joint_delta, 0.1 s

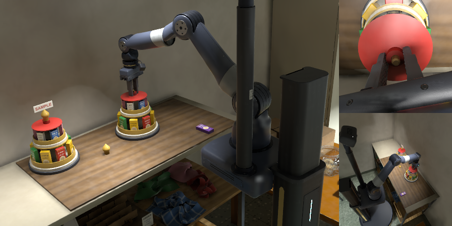R joints -17 51 52 1 76 -5, 619 179 201, 0 1 -100, -38 92 1, 27. Torso joints 588. Base. Camera -922 1008 890, 76 -50 -42, -57 -82 -6

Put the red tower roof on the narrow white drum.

R500502498500501500521 B500500500
